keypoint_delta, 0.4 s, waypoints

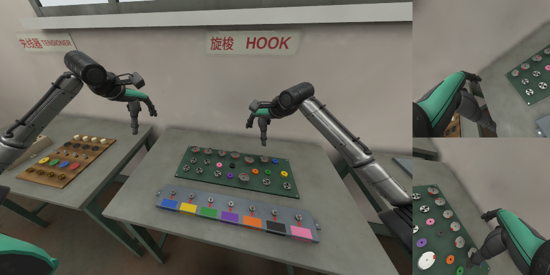R 190 344 454, 0 100 0, -23 0 97, 96, tips 15 -12 123, 23 106 124, 6 106 125, -10 40 66, -21 39 59. L -221 265 430, 0 100 0, -21 0 -98, 96, tips 15 12 123, 23 -106 124, 6 -106 125, -10 -40 67, -21 -40 59. Base. Camera 525, -1 62 78, 100 2 0

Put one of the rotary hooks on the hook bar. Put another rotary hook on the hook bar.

R500516500498500508502500492t500509501i500488501m500490500r500501500l500500500 L530530510489500512511500488t500491501i500512501m500510500r500500500l500500500 B500500500
